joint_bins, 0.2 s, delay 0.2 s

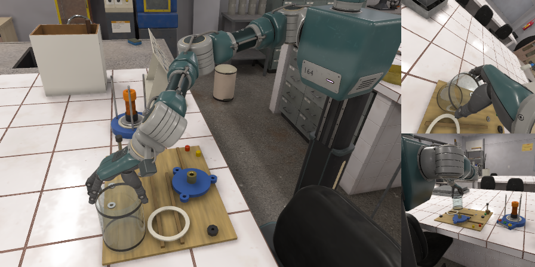R joints 80 6 -90 59 44 -80 87, 702 26 152, 0 -1 -100, 88 -48 0, 96, tips 15 -10 124, 21 107 123, 4 105 125, -12 101 122, -28 100 104. Torso joints 809. Base. Camera 785 511 644, -43 -72 -55, -87 49 4

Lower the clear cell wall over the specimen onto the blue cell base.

135 130 126 134 135 124 128 227 128 128 128 128 128 128 128 128 128 128 128 128 128 128 128 128 128 128 128
